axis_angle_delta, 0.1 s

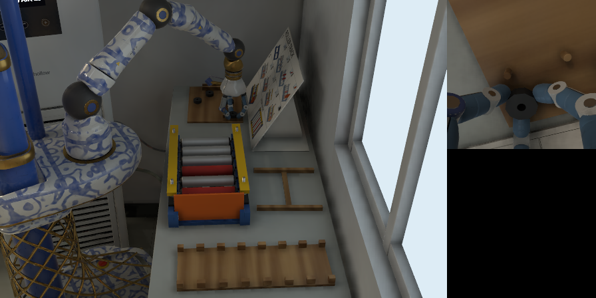R 601 46 23, 0 1 -100, 97 22 0, 26, tips 0 -21 146, 19 11 146, -18 10 147. Base. Camera -302 -1437 1071, 41 71 -57, 87 -50 0

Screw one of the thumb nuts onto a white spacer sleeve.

position: 0.0 0.0 1.3; gripper: 1.2; thumb: 0.0 0.5 -0.2; index: -0.6 -0.3 -0.3; middle: 0.7 -0.3 -0.3
base: 0.0 0.0 0.0
